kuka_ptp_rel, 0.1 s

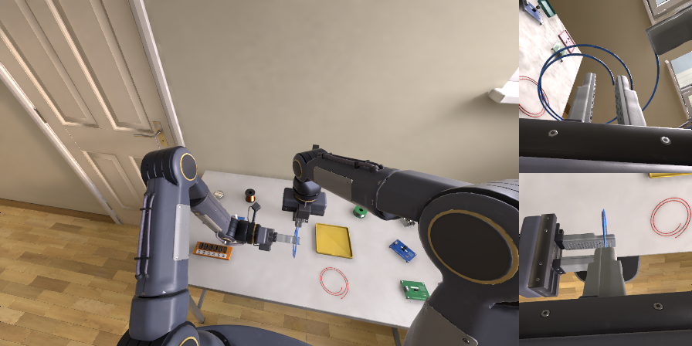R joints -45 36 -17 92 -8 64 30, 436 -7 1063, 0 0 -100, 7 -100 0, 0. L joints 5 55 -5 113 83 75 -113, 415 -10 997, 6 -100 0, -55 -3 83, 20. Torso joints 568. Base. Camera 55 21 1589, 72 18 -67, 24 -97 0

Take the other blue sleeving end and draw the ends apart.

R: GRIP(0.5)
L: PTP_REL {A1 -0.01, A2 -0.23, A3 -0.01, A4 -0.26, A5 -0.14, A6 0.06, A7 0.50}
